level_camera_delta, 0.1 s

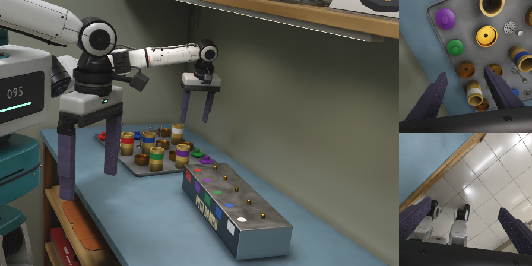R -164 376 879, 0 100 0, -38 0 -92, 128. L 27 491 1773, -8 97 23, -95 -1 -32, 70. Base. Camera 637, 3 29 96, 100 -9 0

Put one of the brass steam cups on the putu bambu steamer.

R500500500 L476512540504511500500 B500500500
